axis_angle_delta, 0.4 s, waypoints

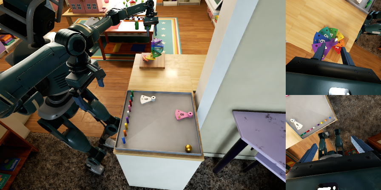R 332 -120 390, 0 0 -100, 0 -100 0, 110. L 297 691 233, 25 -44 -86, -86 -51 1, 50. Base. Camera 658 -411 801, -27 62 -74, 94 35 -4

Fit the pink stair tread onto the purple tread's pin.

right position: 0.0 0.0 0.0
left position: 3.5 -4.8 1.1; rotation: -0.08 -0.10 0.99 10.7
base: 0.0 0.0 0.0
